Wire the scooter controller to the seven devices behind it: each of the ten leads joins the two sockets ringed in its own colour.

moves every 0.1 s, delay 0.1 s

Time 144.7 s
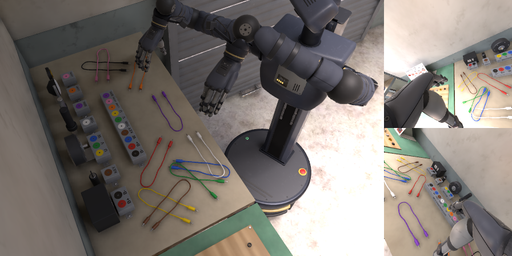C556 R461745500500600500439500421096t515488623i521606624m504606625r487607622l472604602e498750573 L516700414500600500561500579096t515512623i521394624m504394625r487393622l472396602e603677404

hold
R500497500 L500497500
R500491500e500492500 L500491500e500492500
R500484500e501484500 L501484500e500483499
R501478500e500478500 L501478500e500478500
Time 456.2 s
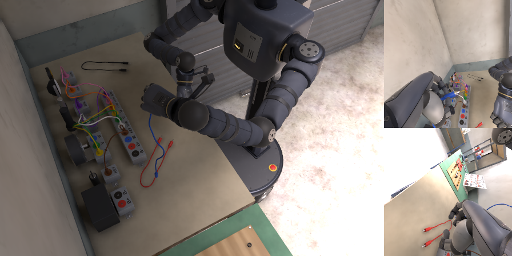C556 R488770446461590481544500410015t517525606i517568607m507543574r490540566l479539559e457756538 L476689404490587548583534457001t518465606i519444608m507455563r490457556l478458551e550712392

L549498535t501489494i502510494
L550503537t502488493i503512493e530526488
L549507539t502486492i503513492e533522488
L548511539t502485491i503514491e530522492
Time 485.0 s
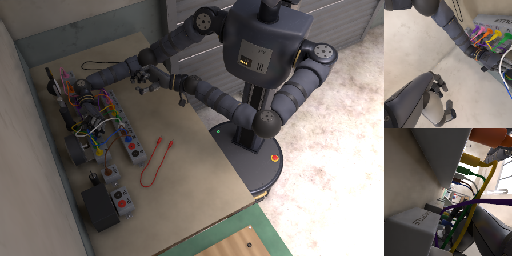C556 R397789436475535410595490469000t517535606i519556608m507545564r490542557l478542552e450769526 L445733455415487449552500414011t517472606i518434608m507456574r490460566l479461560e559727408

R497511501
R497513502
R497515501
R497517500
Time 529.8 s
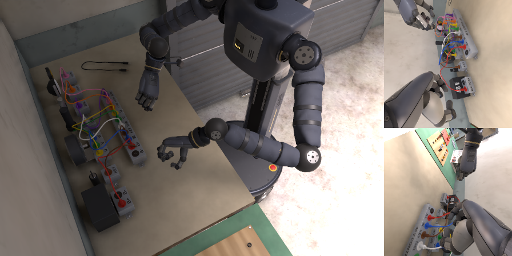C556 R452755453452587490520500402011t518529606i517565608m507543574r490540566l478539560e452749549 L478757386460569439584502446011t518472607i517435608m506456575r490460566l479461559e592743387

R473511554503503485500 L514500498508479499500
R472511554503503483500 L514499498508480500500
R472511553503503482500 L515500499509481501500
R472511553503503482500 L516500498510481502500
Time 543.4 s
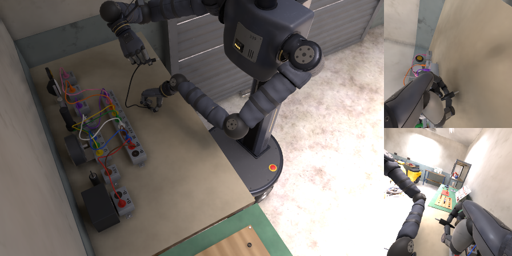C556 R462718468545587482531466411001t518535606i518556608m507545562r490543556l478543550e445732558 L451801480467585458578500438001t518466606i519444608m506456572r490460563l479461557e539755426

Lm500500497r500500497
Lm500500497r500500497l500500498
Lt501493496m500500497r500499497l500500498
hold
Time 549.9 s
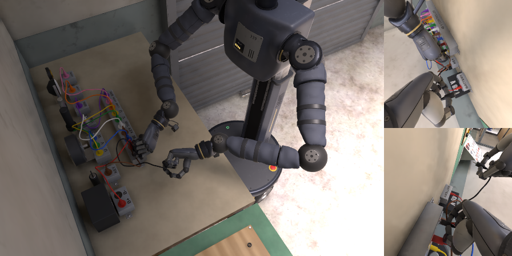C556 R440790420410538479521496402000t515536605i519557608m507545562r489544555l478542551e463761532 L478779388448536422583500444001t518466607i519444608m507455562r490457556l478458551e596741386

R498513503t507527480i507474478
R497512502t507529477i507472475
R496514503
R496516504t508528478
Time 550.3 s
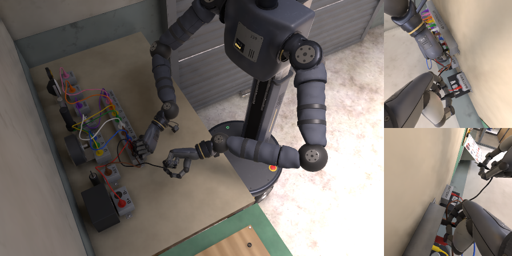C556 R440791420410537478521495402000t514538604i518558608m507545562r489544555l478542551e464762532 L478779388448536422583500444001t518466607i519444608m507455562r490457556l478458551e596741386

R497517503t508527479
hold
hold
Lt503493496
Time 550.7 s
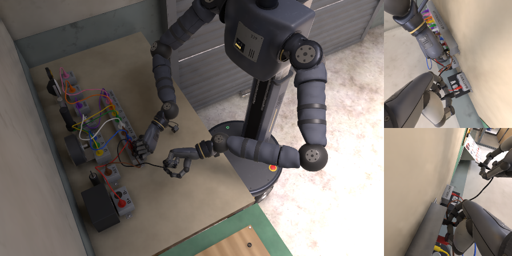C556 R440792421410537478522495402000t512539604i518559608m507545562r489544555l478542551e464762532 L478779388448536422583500444001t518466607i519444608m507455562r490457556l478458551e596741386

hold
hold
hold
R499506500t509525481i507470477m500500501
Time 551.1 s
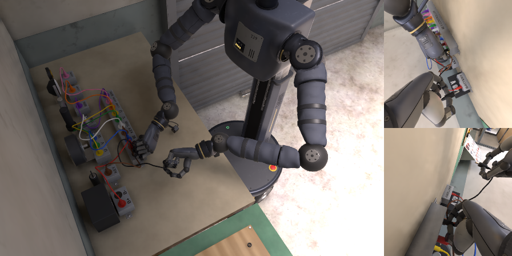C556 R440792421410537478522495402000t512539604i518559608m507545562r489544555l478542551e464763532 L478779388448536422583500444002t519466606i519444608m507455562r490457556l478458551e596741386

R501498497t508517490i505478486m500499504r501498502l501499502
R501497496t505503499i501493496m499500507r501496505l501499503e497495496
R501497498t504494502i500503500m499499509r500499507l500499505 L499499500
R503497499t503495502i499505500m500499507r500499505l500499504 L500495500
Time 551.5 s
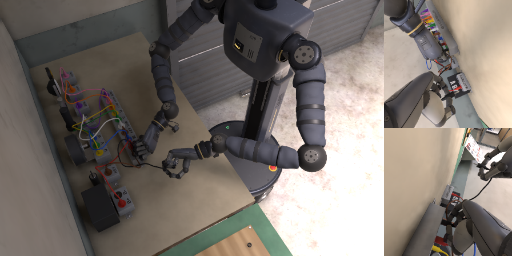C556 R440791420410538479521497402000t515536605i518558608m506545568r490540559l478541553e463762531 L477779388448536422583500444002t520466606i519444608m507455562r490457556l478458551e596741386

R506496500t503495501i499505500 L499490499
R510492502m500500502r500500502l500500502 L498482499
R513488504t501500500i500501500r500500502 L496473499500500501500
R518482505t499501500i500499500m500500501r500500502l500500502 L492462498501500501500
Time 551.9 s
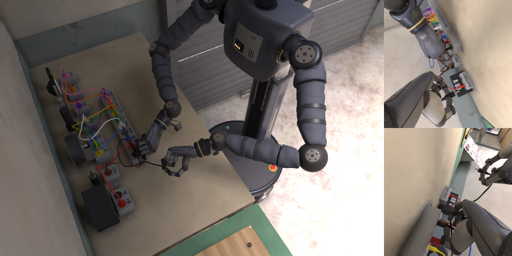C556 R443788420410538479521497402008t518531606i518563608m506544573r490541563l478540557e463761531 L477773387448536422583500444002t520466606i519444608m507455562r490457556l478458551e595738384

R523476506t499501500r500500502 L487454497501500501500
R527466509500499501500 L478455495501500502500e481475493
R526458514500498503500r500500501 L469461492501500502500
R512456526500497504500l501499501 L461471489501500502500
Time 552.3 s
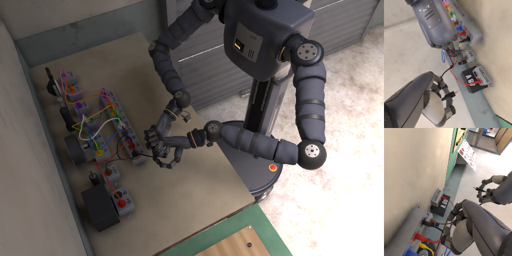C556 R456773425410536477523497403006t517532606i518562608m506543574r490541566l478540559e462760532 L467752384447535423583503444002t520466606i519444608m507455562r490457556l478458551e587727381

R495458537499497505500e479480532 L455481488502500502500
R481461542499496505500 L451491488502500502500t500493496
R471466540499496506500 L450501487501500502500
R458475524499495507500 L453513487501500502500
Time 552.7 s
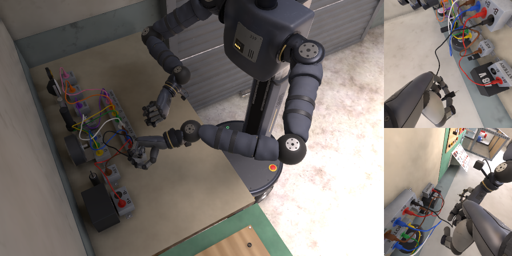C556 R449755442409529471529498404006t517532606i518562608m506543574r490540566l479539560e453749550 L446748379446536424583506445002t519466606i519444608m507455562r490457556l478458551e569724384

R447485506499495506500 L458523488501500502500
R442493492499495506500 L467536490501500502500
R442498484499495506500 L476544492
R442500481498495506500e494489495 L487545496500500501500
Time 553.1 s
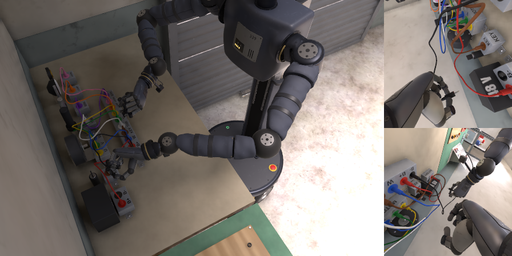C556 R428751441409521465536499407006t517532606i518562608m506543574r490540566l479539560e449742558 L431759374446536424583509445002t519466606i519444608m507455562r490457556l478458551e557730391

R444500481498495505500t500497500i500503500 L495540499500500501500
R452501484499496504500 L499532500
R462500488499497503500t500497500 L500523499t499491496i501510495
R474500491 L500515500
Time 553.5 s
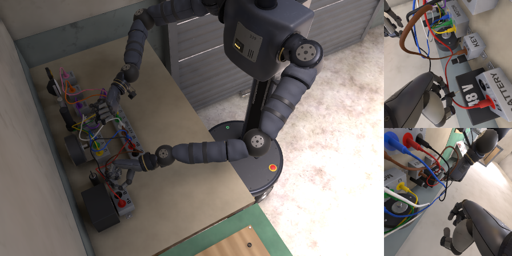C556 R403750432410513458542500409010t517529606i518565608m506543574r490540566l479539560e447738553 L429775373445536424583510445001t519466606i519444608m507455562r490457556l478458551e553743401

R484500494500499501500 L500509500
R493500497
L501501500
hold
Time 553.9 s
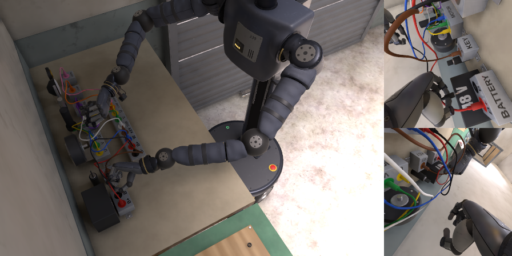C556 R398750431410512457543500410011t517528606i518565608m506543574r490540566l479539560e446737551 L428778373446536424583510445001t517466607i519444609m507455562r490457556l478458551e552745402

L500500500
hold
hold
L500505500
L500511500
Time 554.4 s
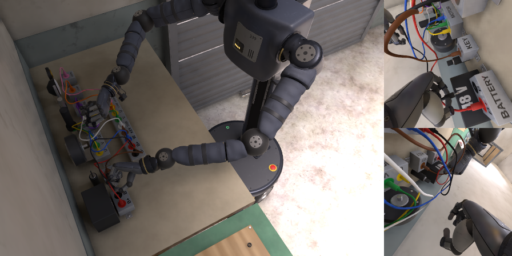C556 R398750431410512457543500410011t517528606i518565608m506543574r490540566l479539560e446737551 L428778373445535424583510445001t517466607i519444609m507455562r490457556l478458551e552746403

L501514501
L500514501
L500514500
L501513500
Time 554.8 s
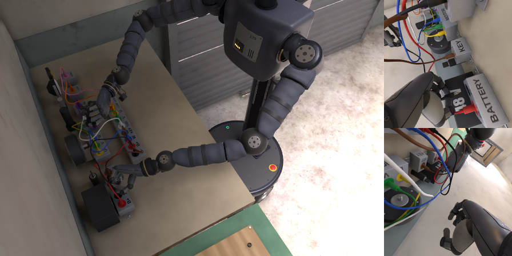C556 R398750431410512457543500410011t517528606i518565608m506543574r490540566l479539560e446737551 L428784374446536424583510445001t517466607i519444609m507455562r490457556l478458551e551750407

L501510501
L501506500
L500504500
L500503500
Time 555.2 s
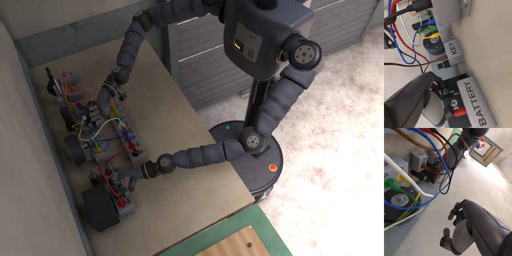C556 R398750431410512457543500410011t517528606i518565608m506543574r490540566l479539560e446737551 L429788374445536424583510445001t517466607i519444609m507455562r490457556l478458551e551753410

L500504501
L501505501
L502506500
R500501499 L503507499
